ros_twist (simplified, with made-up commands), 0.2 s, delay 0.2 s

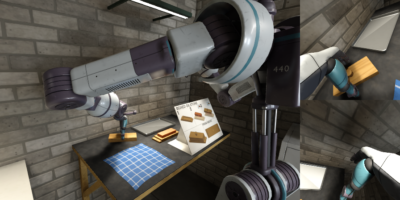R 751 -170 1235, 0 0 -100, 100 0 0, 119, tips 21 -14 152, 30 130 154, 6 130 155. L 634 355 846, -1 1 -100, -97 25 1, 103, tips 21 4 154, 30 -119 155, 6 -119 155. Base. Camera -371 568 1317, 90 -37 -22, -38 -93 2

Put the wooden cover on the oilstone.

right_twist: {linear: {x: 0.000, y: 0.000, z: 0.000}, angular: {x: 0.00, y: 0.00, z: 0.00}}
right_gripper: {position: 0.119}
right_thumb: {thumb_x: 0.000, thumb_y: 0.000, thumb_z: 0.000}
right_index: {index_x: 0.000, index_y: 0.000, index_z: 0.000}
right_middle: {middle_x: 0.000, middle_y: 0.000, middle_z: 0.000}
left_twist: {linear: {x: 0.000, y: 0.000, z: -0.010}, angular: {x: 0.00, y: 0.00, z: 0.00}}
left_gripper: {position: 0.103}
left_thumb: {thumb_x: 0.000, thumb_y: 0.000, thumb_z: 0.000}
left_index: {index_x: 0.000, index_y: 0.000, index_z: 0.000}
left_middle: {middle_x: 0.000, middle_y: 0.000, middle_z: 0.000}
cmd_vel: {linear: {x: 0.000, y: 0.000}, angular: {z: 0.00}}
